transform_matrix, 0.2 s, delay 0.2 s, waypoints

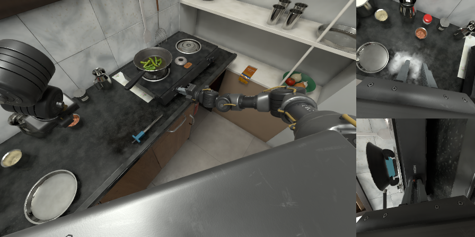R 670 -204 64, 78 52 -33, -18 -32 -93, 9. L 464 277 276, 38 33 -86, 65 -76 0, 31. Base. Head -17 58. Camera 117 -21 681, 51 -15 -85, -29 -96 0
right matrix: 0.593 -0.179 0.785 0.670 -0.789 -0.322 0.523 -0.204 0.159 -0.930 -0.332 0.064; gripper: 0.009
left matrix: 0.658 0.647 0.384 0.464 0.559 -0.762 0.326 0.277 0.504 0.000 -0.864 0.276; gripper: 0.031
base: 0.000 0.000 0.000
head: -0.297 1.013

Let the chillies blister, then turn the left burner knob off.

right matrix: 0.596 -0.171 0.785 0.669 -0.785 -0.334 0.523 -0.203 0.173 -0.927 -0.333 0.064; gripper: 0.007
left matrix: 0.665 0.640 0.385 0.464 0.552 -0.768 0.324 0.277 0.504 -0.003 -0.864 0.276
base: 0.000 0.000 -0.001
